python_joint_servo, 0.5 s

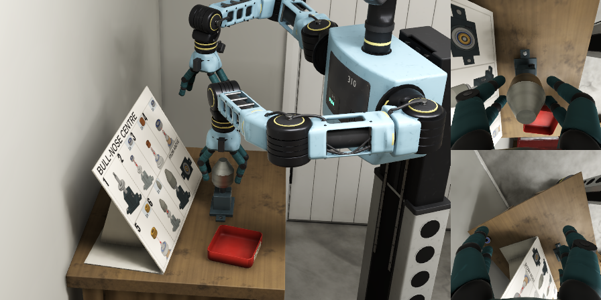R joints 77 96 -70 128 -84 95 82, 342 -377 200, 0 0 -100, -65 76 0, 112, tips 19 -66 131, 19 66 131, -19 66 131, -19 -66 131. L joints 88 -5 -97 83 -92 83 -118, 379 -119 106, 0 0 -100, -90 45 0, 63, tips 19 40 131, 19 -40 131, -19 -40 131, -19 40 131. Torso joints 752. Base. Camera 895 1344 1108, -29 -81 -52, -95 33 2
right.servo_j([1.352, 1.681, -1.217, 2.231, -1.469, 1.666, 1.425])
right.gripper.move(0.112)
right.move_thumb(0.019, -0.066, 0.131)
right.move_index(0.019, 0.066, 0.131)
right.move_middle(-0.019, 0.066, 0.131)
right.move_ring(-0.019, -0.066, 0.131)
left.servo_j([1.529, -0.090, -1.692, 1.451, -1.600, 1.449, -2.058])
left.gripper.move(0.063)
left.move_thumb(0.019, 0.040, 0.131)
left.move_index(0.019, -0.040, 0.131)
left.move_middle(-0.019, -0.040, 0.131)
left.move_ring(-0.019, 0.040, 0.131)
torso.move(0.752)
base.move(0.000, 0.000, 0.000)

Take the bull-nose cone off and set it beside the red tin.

left.servo_j([1.530, -0.085, -1.692, 1.457, -1.601, 1.448, -2.056])
left.gripper.move(0.045)
left.move_thumb(0.019, 0.028, 0.131)
left.move_index(0.019, -0.029, 0.131)
left.move_middle(-0.019, -0.029, 0.131)
left.move_ring(-0.019, 0.029, 0.131)
